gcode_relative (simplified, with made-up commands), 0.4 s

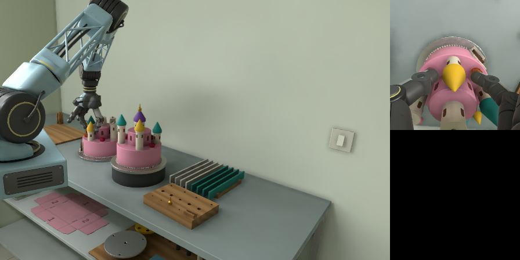R 455 595 169, -1 3 -100, -42 91 3, 54, tips 0 -40 175, 30 120 161, 0 37 177, -30 120 161. Base. Camera -15 -955 658, 56 77 -29, 82 -57 6

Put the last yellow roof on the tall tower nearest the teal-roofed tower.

G91 G1 X0.0 Y-0.4 Z41.7 A0.0 B0.0 C0.0 S53.0
M100 (index) 0.0 0.8 -0.3
M100 (middle) 0.0 -0.8 1.1
